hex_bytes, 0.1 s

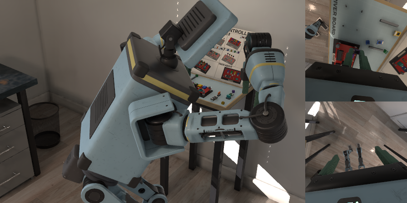R 351 655 1216, 0 100 0, 12 0 -99, 110. L 186 877 1898, 0 100 1, 58 -1 82, 20. Base. Camera 1757, 0 48 88, 100 0 0

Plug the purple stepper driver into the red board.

8008008008008008000007927D681A80080481BE6B800800800
